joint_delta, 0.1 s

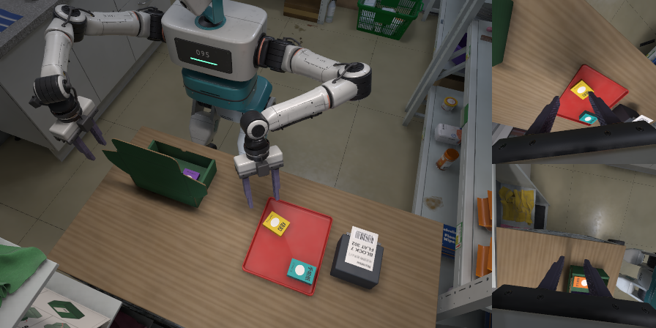R joints 121 23 -115 64 -59 94 -54, 551 -187 183, -3 0 -100, -100 1 3, 48. L joints 126 56 -121 110 -93 83 89, 494 341 110, 28 23 -93, -63 77 0, 72. Torso joints 271. Base. Camera 933 464 1004, -50 -20 -84, -36 93 -1

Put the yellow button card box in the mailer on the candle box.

R499500500500500499500500 L466450473419490529675500
